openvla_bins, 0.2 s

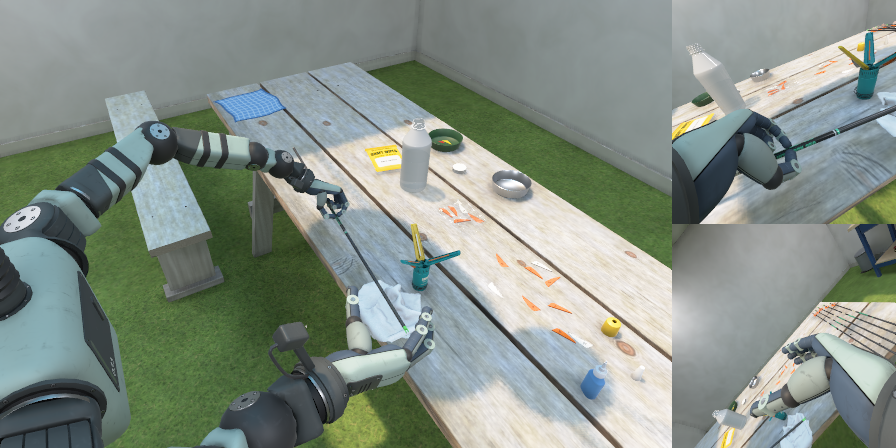R 62 96 526, 21 -64 73, 95 30 -1, 77, tips 13 -6 104, 18 84 106, 3 85 105, -10 85 102. L 6 -16 1163, 30 93 18, -89 35 -30, 0, tips 15 -27 91, 17 -42 92, 5 -37 57, -9 -35 50. Camera 1571, -3 -77 -64

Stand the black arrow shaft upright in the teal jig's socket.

128 128 128 128 128 128 196 128 131 128 128 125 128 128 126 128 128 124 128 127 100 103 146 129 127 0 128 128 128 128 128 128 128 128 128 128 128 128
